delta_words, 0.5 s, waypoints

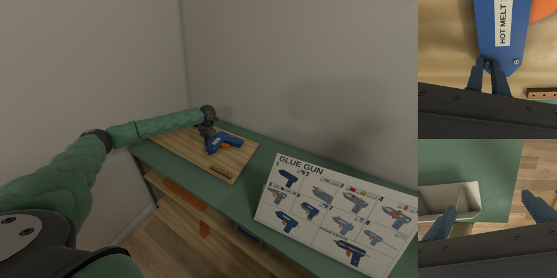R 723 313 273, 0 100 0, 94 0 -34, 110. L -11 624 691, 0 100 0, 64 0 -77, 15. Base. Head 20 40. Camera 1481, 0 65 76, 100 0 0

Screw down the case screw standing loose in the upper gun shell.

R right 0 tipaway 0 L right 1 ccw 64 B501500500 E497501
